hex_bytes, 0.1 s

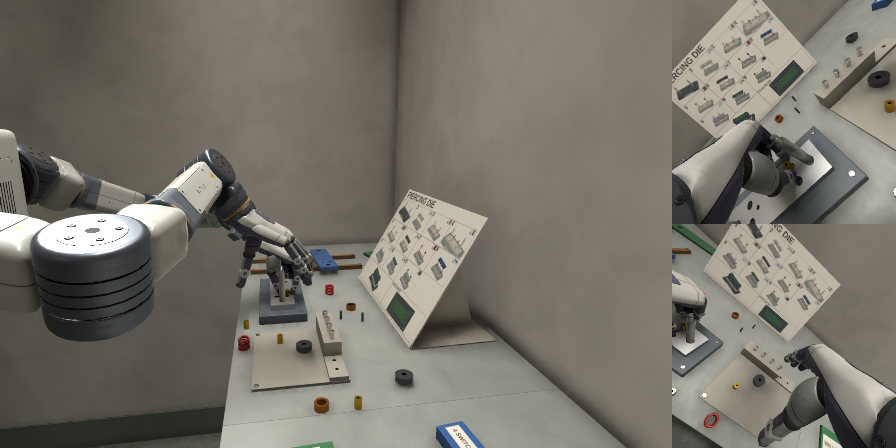R -115 267 732, 0 100 0, 97 0 25, 96, tips 15 -12 123, 21 106 124, 4 106 125, -13 107 122, -28 104 102. L -119 377 957, 6 100 1, -100 6 1, 4, tips 16 -33 124, 16 -60 125, 7 -44 68, -10 -41 60, -22 -40 55. Base. Camera 1209, 0 22 98, 100 0 0

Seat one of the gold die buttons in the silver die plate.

8008008008008008000008008008008008008008008008008008008008008008008037F77A87DE805800EFE8008008008008008008007FF80C800800800800800800800800800
